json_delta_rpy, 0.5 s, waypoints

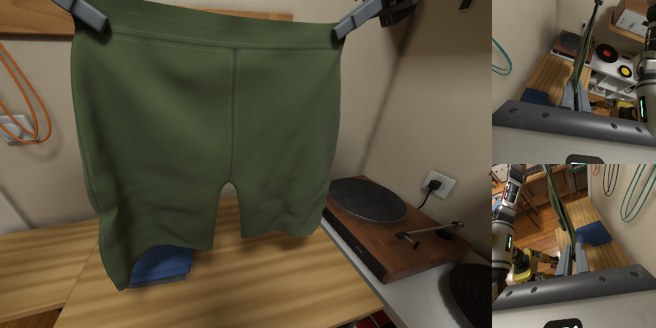R 457 -266 1389, 11 81 -57, 99 -14 0, 8. L 451 88 1389, 11 -78 -62, -99 -14 0, 4. Base. Head -14 29. Camera 128 -23 1341, 85 -22 -48, -25 -97 0

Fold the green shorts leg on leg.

{"right": {"position": {"x": 7.0, "y": 0.0, "z": 21.6}, "rotation": {"roll": 0.0, "pitch": -0.1, "yaw": 0.0}, "grip": 0.04}, "left": {"position": {"x": 6.4, "y": 0.5, "z": 21.5}, "rotation": {"roll": 0.0, "pitch": -0.1, "yaw": 0.0}, "grip": 0.05}}
